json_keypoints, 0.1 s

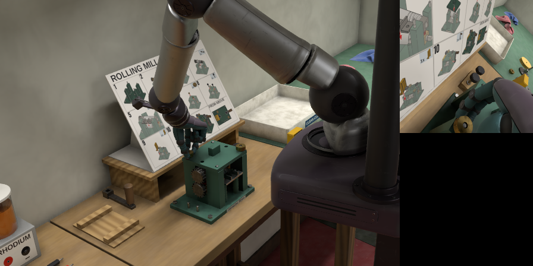R 503 -109 156, 0 0 -100, 4 -100 0, 15, tips 7 31 123, 25 60 125, 7 64 125, -10 41 57, -21 41 52. Camera -195 950 798, 48 -77 -42, -86 -50 -6
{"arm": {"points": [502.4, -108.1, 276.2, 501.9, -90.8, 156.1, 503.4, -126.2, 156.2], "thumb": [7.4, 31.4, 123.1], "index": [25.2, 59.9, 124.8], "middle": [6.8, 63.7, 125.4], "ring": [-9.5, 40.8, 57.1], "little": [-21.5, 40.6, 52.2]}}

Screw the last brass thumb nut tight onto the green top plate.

{"arm": {"points": [502.3, -108.6, 276.7, 504.6, -98.8, 156.7, 499.6, -118.6, 156.7], "thumb": [23.2, 66.7, 106.2], "index": [21.0, 44.6, 118.4], "middle": [5.4, 43.4, 115.3], "ring": [-10.0, 41.3, 56.5], "little": [-21.3, 41.1, 51.0]}}
